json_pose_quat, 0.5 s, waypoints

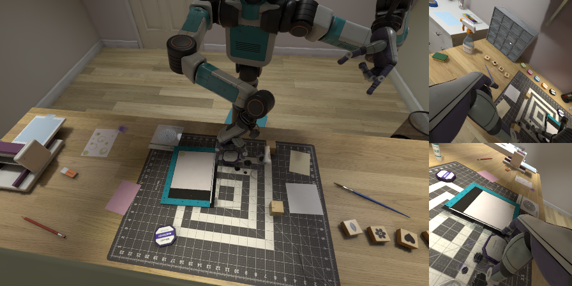R 589 79 802, 20 21 -96, 15 -97 -18, 48, tips 15 3 122, 15 96 121, 6 37 87, -9 31 79, -18 32 70. L 386 374 1055, 58 -62 -54, -46 -79 41, 65, tips 15 10 122, 16 -103 119, 6 -36 87, -9 -32 78, -19 -32 71. Camera 970 179 1403, -55 -23 -80, -35 94 -3
{"right": {"position": [0.589, 0.079, 0.802], "rotation": [0.097, -0.987, -0.068, -0.106], "gripper": 0.048, "thumb": [0.015, 0.003, 0.122], "index": [0.015, 0.096, 0.121], "middle": [0.006, 0.037, 0.087], "ring": [-0.009, 0.031, 0.079], "little": [-0.018, 0.032, 0.070]}, "left": {"position": [0.386, 0.374, 1.055], "rotation": [0.296, 0.866, -0.135, 0.380], "gripper": 0.065, "thumb": [0.015, 0.010, 0.122], "index": [0.016, -0.103, 0.119], "middle": [0.006, -0.036, 0.087], "ring": [-0.009, -0.032, 0.078], "little": [-0.019, -0.032, 0.071]}}

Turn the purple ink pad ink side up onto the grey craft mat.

{"right": {"position": [0.590, 0.080, 0.801], "gripper": 0.043, "thumb": [0.015, 0.008, 0.122], "middle": [0.006, 0.036, 0.087], "ring": [-0.009, 0.031, 0.078], "little": [-0.018, 0.032, 0.071]}, "left": {"position": [0.386, 0.375, 1.055], "index": [0.017, -0.103, 0.119], "middle": [0.007, -0.036, 0.087], "ring": [-0.009, -0.031, 0.078], "little": [-0.018, -0.033, 0.071]}}
